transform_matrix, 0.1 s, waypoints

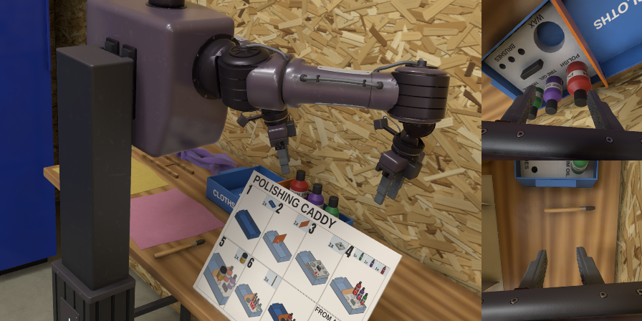R 472 -312 222, 0 21 -98, 100 0 0, 40. L 480 14 179, 21 -22 -95, 72 69 0, 70. Base. Camera -707 -1033 846, 64 66 -39, 74 -67 8
right matrix: -0.002 1.000 -0.002 0.472 0.978 0.003 0.210 -0.312 0.210 -0.001 -0.978 0.222; gripper: 0.040
left matrix: -0.660 0.721 0.212 0.480 0.688 0.693 -0.217 0.014 -0.303 0.003 -0.953 0.179; gripper: 0.070
base: 0.000 0.000 0.000

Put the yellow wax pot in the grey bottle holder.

right matrix: -0.006 1.000 0.000 0.472 0.978 0.005 0.211 -0.312 0.211 0.001 -0.978 0.221
left matrix: -0.558 0.813 0.169 0.447 0.775 0.583 -0.245 0.013 -0.298 -0.006 -0.955 0.176; gripper: 0.074
